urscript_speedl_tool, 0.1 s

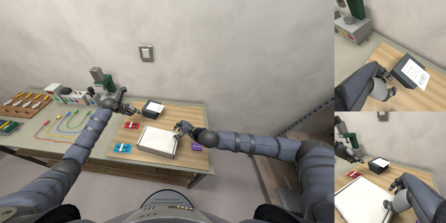R 44 551 325, -57 82 5, 3 -4 100, 16, tips 15 25 125, 15 69 125, 6 43 75, -10 40 66, -22 39 60. L -186 566 489, 73 68 6, 48 -46 -75, 9, tips 15 -29 124, 15 -64 126, 6 -43 75, -10 -40 66, -21 -40 59. Base. Head 0 49. Camera 685, 0 75 66, 100 0 0

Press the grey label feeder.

speedl(in_tool([-0.046, -0.036, -0.023, -0.36, 0.13, 0.45]), a=5) # right
rq_move(211) # right
set_thumb([0.000, 0.000, 0.000]) # right
set_index([0.000, 0.000, 0.000]) # right
set_middle([0.000, 0.000, 0.000]) # right
set_ring([0.000, 0.000, 0.000]) # right
set_little([0.000, 0.000, 0.000]) # right
speedl(in_tool([0.065, -0.086, 0.016, -0.13, 0.06, -0.68]), a=5) # left
rq_move(231) # left
set_thumb([0.000, 0.000, 0.000]) # left
set_index([0.000, 0.000, 0.000]) # left
set_middle([0.000, 0.000, 0.000]) # left
set_ring([0.000, 0.000, 0.000]) # left
set_little([0.000, 0.000, 0.000]) # left
set_base([0.000, 0.000, 0.00])
set_head([0.00, 0.00])
